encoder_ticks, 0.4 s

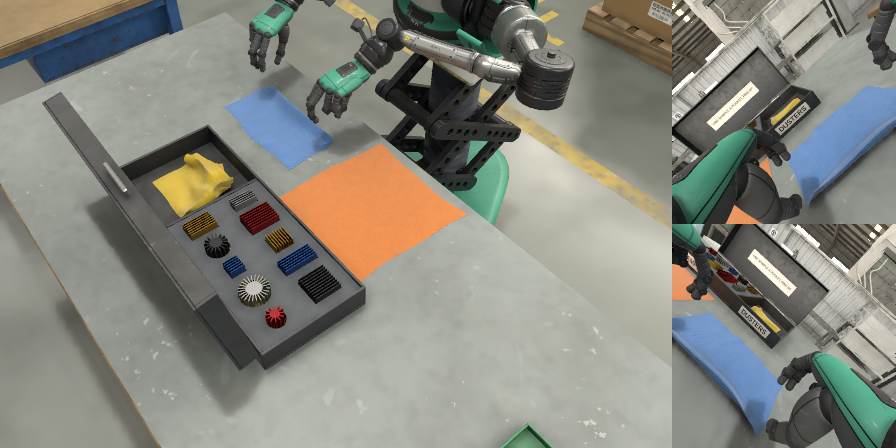R joints 138 62 -111 136 52 -61 74, 526 -119 85, 28 5 -96, 93 22 29, 46, tips 15 16 124, 24 77 125, 6 77 125, -10 40 66, -22 39 59. L joints 126 61 -100 135 49 -69 75, 531 120 80, 29 -3 -96, -95 16 -29, 46, tips 15 -17 124, 24 -77 126, 7 -77 125, -10 -40 66, -21 -39 59. Torso joints 116. Base. Camera 1173 1021 1003, -38 -52 -76, -79 61 -2
3620,2752,781,3597,2642,1349,2893,46,15,16,124,24,77,125,6,77,125,-10,40,66,-22,39,59,3479,2740,913,3586,2604,1262,2900,46,15,-17,124,24,-77,126,7,-77,125,-10,-40,66,-21,-39,59,116,0,0,2048

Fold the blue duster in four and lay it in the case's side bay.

3640,2742,814,3495,2888,1435,2608,46,15,16,124,24,77,125,6,77,125,-10,40,66,-21,39,59,3510,2729,938,3469,2820,1347,2657,46,15,-17,124,24,-77,126,7,-77,125,-10,-40,66,-21,-40,60,119,0,0,2048
